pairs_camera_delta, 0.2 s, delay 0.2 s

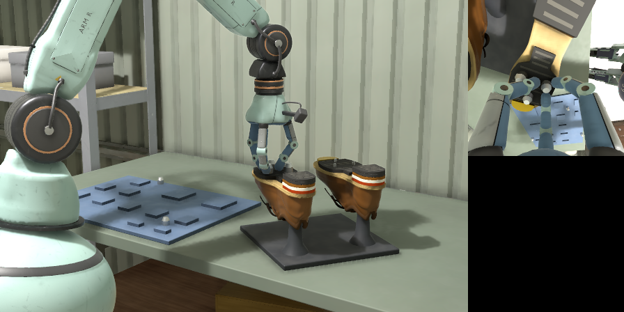R 72 18 1425, 1 97 23, -98 5 -18, 23, tips 0 -20 146, 17 10 146, -17 10 146. Base. Camera 1295, -1 -97 -23

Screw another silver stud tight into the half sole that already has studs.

position x=+0 y=+0 z=+0 rotation rx=-0.1 ry=+1.8 rz=+0.5 grip=-9 thumb thumb_x=+0 thumb_y=+4 thumb_z=+0 index index_x=-4 index_y=-2 index_z=+0 middle middle_x=+4 middle_y=-2 middle_z=+0
